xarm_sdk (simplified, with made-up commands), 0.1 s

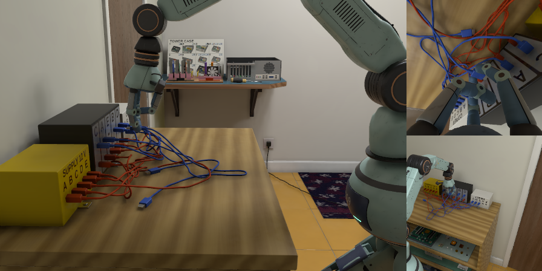R 584 0 931, 14 0 -99, 99 5 14, 22, tips 0 28 102, 13 3 148, -15 5 149. Base. Camera 405 944 1160, 2 -96 -26, -100 -2 -1
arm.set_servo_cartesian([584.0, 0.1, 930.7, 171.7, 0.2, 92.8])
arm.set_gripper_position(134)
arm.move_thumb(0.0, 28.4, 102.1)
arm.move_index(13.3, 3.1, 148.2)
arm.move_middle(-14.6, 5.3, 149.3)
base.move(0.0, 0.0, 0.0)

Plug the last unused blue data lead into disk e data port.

arm.set_servo_cartesian([614.1, -4.9, 921.7, 172.2, 0.4, 88.8])
arm.set_gripper_position(45)
arm.move_thumb(0.0, 28.7, 102.0)
arm.move_index(-0.3, 2.2, 142.5)
arm.move_middle(-0.8, 2.8, 143.9)
base.move(-0.1, 0.0, 0.0)
